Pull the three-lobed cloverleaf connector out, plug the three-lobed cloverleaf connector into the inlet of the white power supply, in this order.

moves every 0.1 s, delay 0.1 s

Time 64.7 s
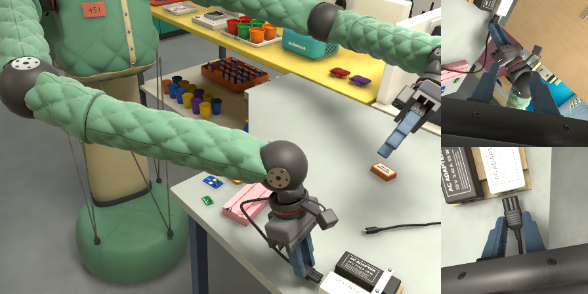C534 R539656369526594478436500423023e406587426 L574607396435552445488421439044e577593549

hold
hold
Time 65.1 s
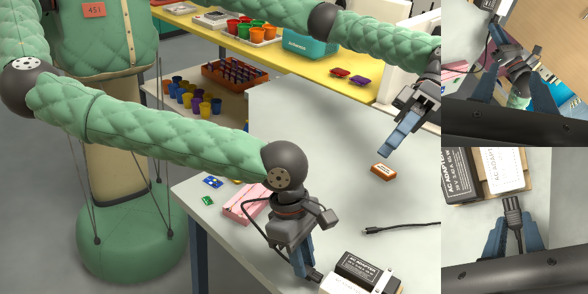C534 R539656369526594478436500423023e406587426 L574607396435552445488421439044e577593549

R500498498
R501498498
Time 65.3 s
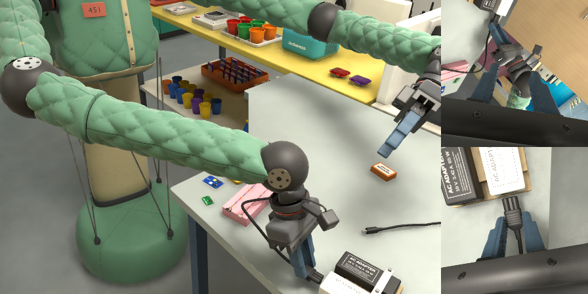C534 R540656369526594478436500423023e406587426 L574607396435552445488421439044e577593549

R501498499
R502498499
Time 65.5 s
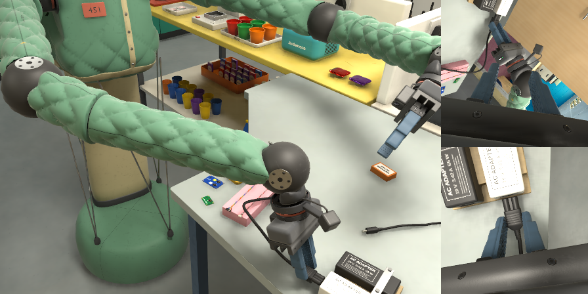C534 R540656368526594478436499423023e407587427 L574607396435552445488421439044e577593549

R501498498
R501498498
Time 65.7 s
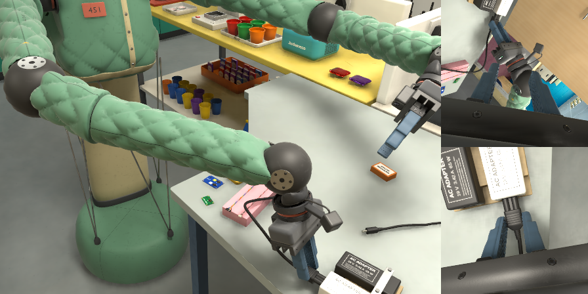C534 R541656367526594478436499423023e408587427 L574607396435552445488421439044e577593549

R500498499
hold
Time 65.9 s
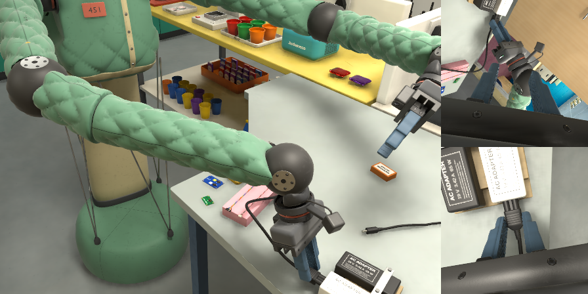C534 R542656367526594478436499423023e409587428 L574607396435552445488421439044e577593549

R499498500
hold
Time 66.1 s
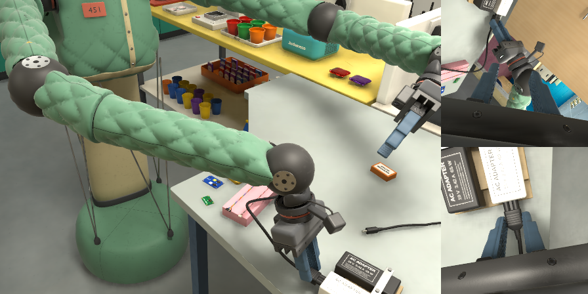C534 R542656367526594478436499423023e409587428 L574607396435552445488421439044e577593549

hold
R500498499
R502498498
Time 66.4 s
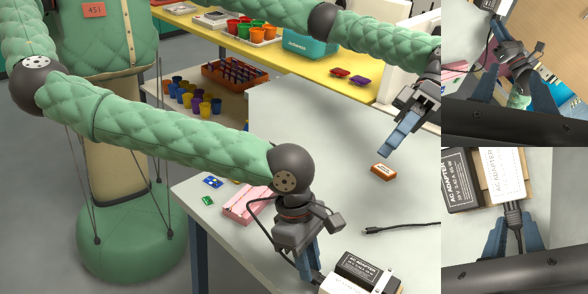C534 R542656367526594478436499423023e410587428 L574607396435552445488421439044e577593549

R503498497
R504498496499500499500 Le494499487
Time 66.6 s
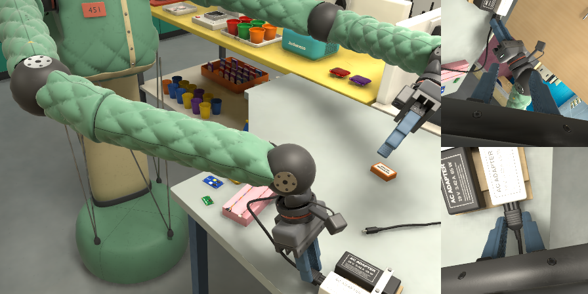C534 R542656367526594478436500423023e411588428 L574607396435552445488421439044e577593549

R504498496
R504498496
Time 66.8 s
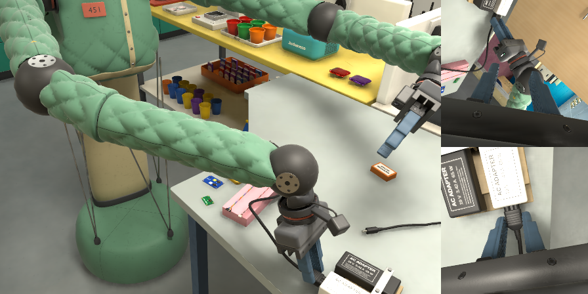C534 R543656366526594478436500423023e412588429 L574607396435552445488421439044e577593549

R506498495
R506498494
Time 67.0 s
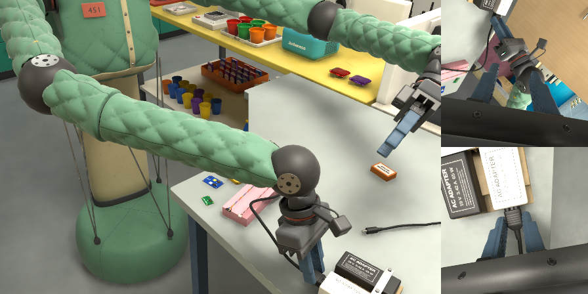C534 R543656366525594478436500423023e414588430 L574606396435552445488421439044e577592549

R504498496
hold
